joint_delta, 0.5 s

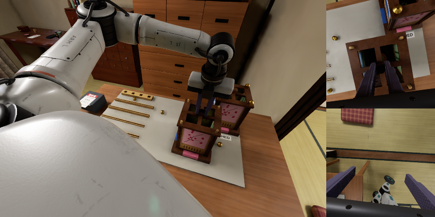R joints 154 58 -137 56 -72 115 -126, 400 -570 501, 0 0 -100, -91 -41 0, 128. L joints 106 44 -108 103 -89 80 83, 495 223 239, 14 6 -99, 42 -91 0, 22. Torso joints 391. Base. Head 46 45. Camera 126 59 623, 49 52 -70, 73 -69 0

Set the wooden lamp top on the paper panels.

L499499500499500500498516 E499500
